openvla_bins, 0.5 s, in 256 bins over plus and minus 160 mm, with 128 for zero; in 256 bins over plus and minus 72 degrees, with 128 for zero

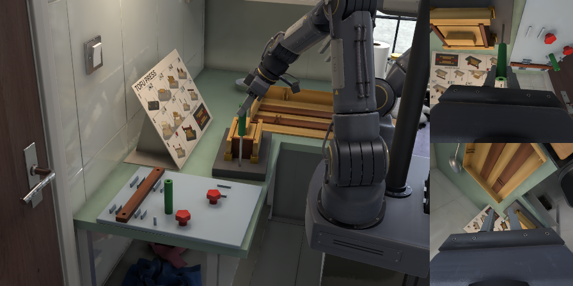R 363 -291 1688, -43 60 67, 42 79 -44, 29. L 80 -96 1491, -50 71 49, -26 42 -87, 22. Base. Camera 1598, 3 -89 -45

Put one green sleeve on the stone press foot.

128 128 128 128 128 128 67 128 142 135 128 128 128 41 128 128 128
